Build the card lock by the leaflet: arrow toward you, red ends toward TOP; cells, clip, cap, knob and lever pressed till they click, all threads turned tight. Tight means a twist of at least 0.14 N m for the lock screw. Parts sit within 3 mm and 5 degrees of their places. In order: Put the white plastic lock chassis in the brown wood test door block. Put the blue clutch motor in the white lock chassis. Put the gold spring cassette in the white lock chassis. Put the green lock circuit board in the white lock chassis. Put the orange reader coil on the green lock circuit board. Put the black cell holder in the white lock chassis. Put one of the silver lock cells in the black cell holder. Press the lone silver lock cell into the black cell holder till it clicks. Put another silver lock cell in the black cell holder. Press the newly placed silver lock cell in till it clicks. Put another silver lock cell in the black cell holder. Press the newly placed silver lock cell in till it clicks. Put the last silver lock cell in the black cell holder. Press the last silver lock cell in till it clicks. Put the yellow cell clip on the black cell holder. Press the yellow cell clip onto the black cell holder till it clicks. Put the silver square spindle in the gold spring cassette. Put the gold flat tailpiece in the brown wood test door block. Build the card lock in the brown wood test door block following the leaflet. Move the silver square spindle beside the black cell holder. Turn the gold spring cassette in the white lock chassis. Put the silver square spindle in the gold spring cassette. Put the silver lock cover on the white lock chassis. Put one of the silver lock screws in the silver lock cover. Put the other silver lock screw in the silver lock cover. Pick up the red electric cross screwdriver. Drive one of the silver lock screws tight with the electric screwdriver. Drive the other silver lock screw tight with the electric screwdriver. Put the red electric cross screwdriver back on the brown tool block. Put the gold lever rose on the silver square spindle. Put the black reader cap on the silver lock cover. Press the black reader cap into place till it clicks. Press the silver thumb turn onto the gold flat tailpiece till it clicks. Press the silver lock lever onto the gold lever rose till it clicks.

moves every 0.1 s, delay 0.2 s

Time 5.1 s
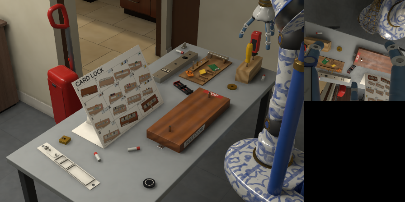C534 R614702665499600500423499436142t500418647i571541647m429541647e620665588

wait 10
R500498500
R500492500e500492500
R500485500e500484500
R500478500e500479500
R500473500e500479502
R500474500e500479502
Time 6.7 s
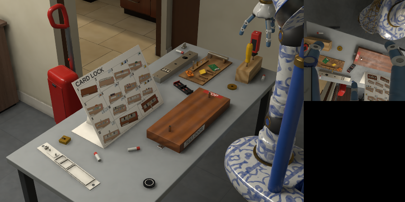C534 R614696665499600500423499436142t500418647i571541647m429541647e620660588

R500478500e500479501
R500480500e500479500
R500478500e500479500
R500479500e500479500
R500480500e500479500
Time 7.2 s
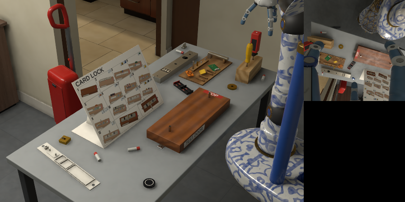C534 R614683665499600500423499436142t500418647i571541647m429541647e620649588

R500480500e500479500
R500479500e500479500
R500483500e500479498
R500490500e500483497
hold
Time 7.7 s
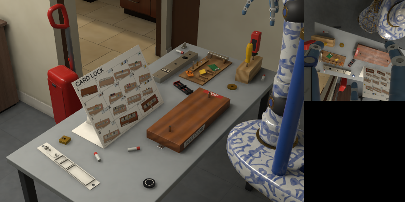C534 R614674665499600500423499436142t500418647i571541647m429541647e620638588

hold
hold
hold
hold
B502503503
B507512510
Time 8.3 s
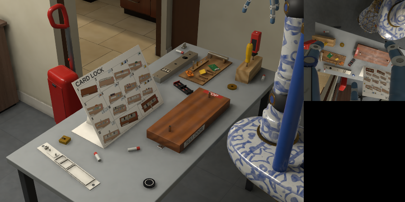C534 R614673665499600500423499436142t500418647i571541647m429541647e620636588

B514525521
B521537531
B526546539
B529552544
B529553545
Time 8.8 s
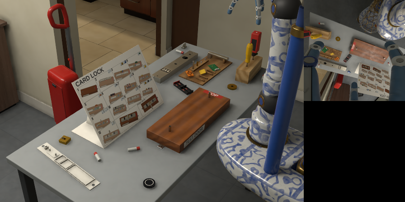C534 R590673660499600500429499430142t500418647i571541647m429541647e602636584

B527550542
B524543536
B518532527
B511519517
hold
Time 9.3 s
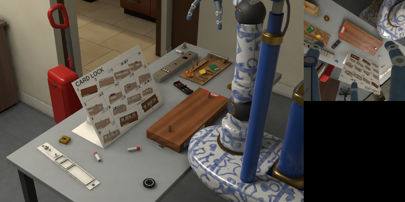C534 R549673647500600500440500420142t500418647i571541647m429541647e574636574

hold
hold
hold
hold
hold
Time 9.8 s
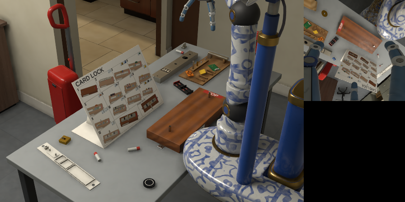C534 R548673646500600500440499420142t500418647i571541647m429541647e572636573

hold
hold
R491507494500502500500t500505500i496498500m504498500
R481515487500504500500t500510500i491495500m509495500
R470522479500506500500t500512500i490494500m510494500
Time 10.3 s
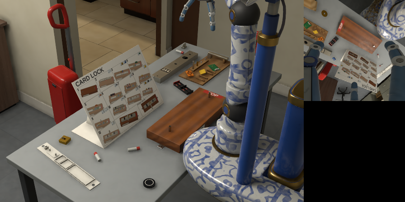C534 R547674646499600499439499421142t500419647i570540647m430540647e572636572

R464526475500509500500t500510500i491495500m509495500
R461529473500511500500t500507500i491495500m509495500
R459531473500512501500t500505500i491495500m509495500
R459531473500513501500t500505500i491495500m509495500
R459531472500514501500t500506500i491495500m509495500
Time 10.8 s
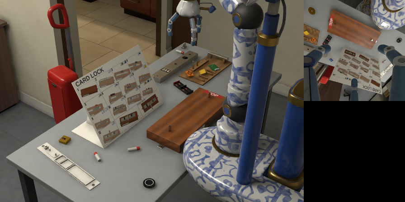C534 R529688634500600500427500432112t500435647i555532647m445532647e573635566

R459530472500515501500t500507500i491494500m509494500
R460530472500516501500t500508500i491494500m509494500
R459531472500517501500t500508499i490494498m510494498
R458531472500517501500t500508500i490494494m510494494
R458531472500517501500t500508500i489494490m511494490
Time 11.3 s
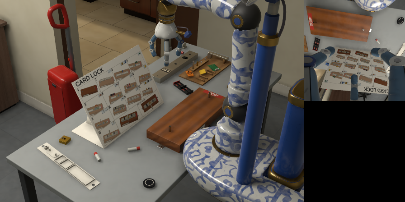C534 R505706617500600500410500457080t500447647i539522646m461522646e570635567

R458531472500518501500t500508500i495497494m505497494
R459531473500518501500t500511494i496498494m504498494
R458531473500519502500t500512490
R458531473500519502500t500510493i496498497m504498497
R459530472500519501500t500510499i487493493m513493493
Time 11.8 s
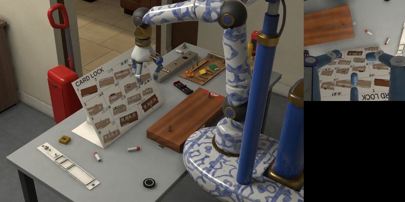C534 R484722603500600500401501489055t500463640i530517636m470517636e559637574

R459531472500519501500t500499500i500500499m500500499
R458531472500518502500t500501497i501500500m499501500
R458531473500518502500t500498496i507504503m493504503
R458531473499518501500t500500497
R458531473499518501500
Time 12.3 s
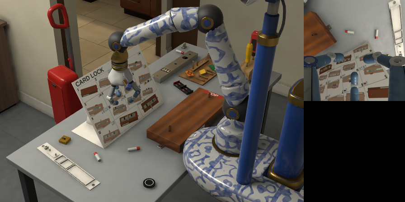C534 R465737590501600500402501519049t500467637i527516634m473516634e540644579

R458531473500517501500
R458531472500516502500
R458532473500515502500
R458532473500515501500
R458532474500514501500
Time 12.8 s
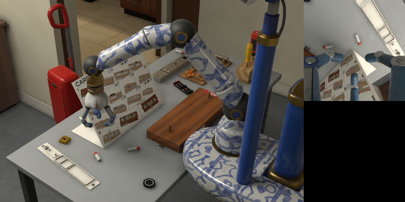C534 R443753575501600500412501547053t500466635i530517635m470517635e518659576

R459533474500512502500
R461534475500511502500
R464537477500510501500
R470538481500508501500
R480536488500505501500
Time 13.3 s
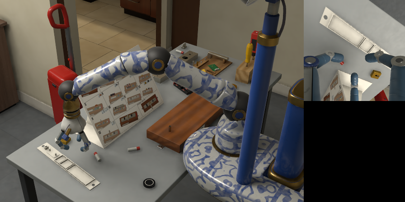C534 R422773560502600500425501567053t500466635i530517635m470517635e500682567

R490529495
R496516500
hold
hold
R500500501
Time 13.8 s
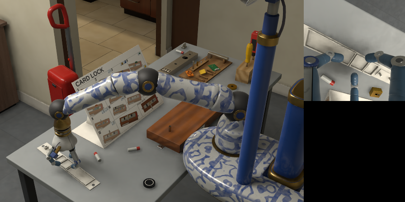C534 R418783558501600499427501569053t500466635i530517635m470517635e494694564

hold
hold
R502506503501500501500
R503513505
R502517504
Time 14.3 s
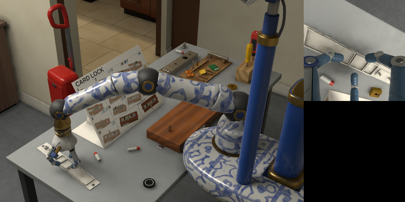C534 R418784558500600500427500569053t500466635i530517635m470517635e495694564

R501516502
R501509501
hold
Rt500505498i496497497
hold
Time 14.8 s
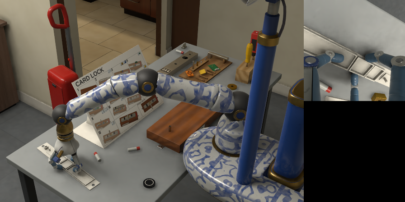C534 R419789560500600500427499569052t500467635i530517635m471517635e494695565

R500502500i499500500
Ri500501501
hold
Ri501501501
Rt500497501i498499499m503498499
Rt500499500i494497497m507496497
Rt500503499i490495496m510494496
hold
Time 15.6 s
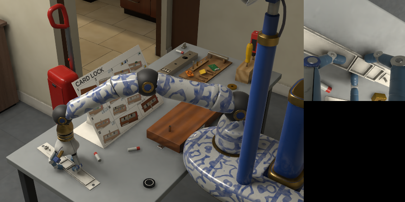C534 R419789560499600501427499569048t500470633i528516634m471517634e494695565

hold
Ri492498497
hold
Rm509498497
hold
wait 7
